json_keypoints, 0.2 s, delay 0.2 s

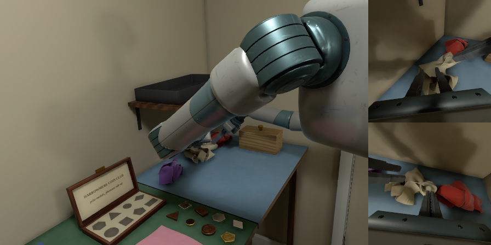R 850 -146 58, 59 34 -73, 50 -87 0, 2. L 843 -19 72, 73 -34 -59, -42 -91 -1, 37. Base. Camera -258 605 589, 85 -44 -30, -48 -87 -8
{"right": {"points": [778.9, -186.9, 145.9, 844.4, -136.4, 58.2, 855.5, -155.6, 58.3]}, "left": {"points": [754.7, 22.0, 142.3, 830.8, -44.4, 71.6, 854.9, 7.3, 71.9]}, "base": [0.0, 0.0, 0.000]}

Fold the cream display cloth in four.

{"right": {"points": [778.7, -186.7, 146.0, 844.8, -137.2, 58.3, 854.8, -154.5, 58.4]}, "left": {"points": [759.4, 20.5, 140.8, 835.1, -46.4, 70.0, 859.4, 5.3, 70.1]}, "base": [0.1, 0.0, 0.000]}
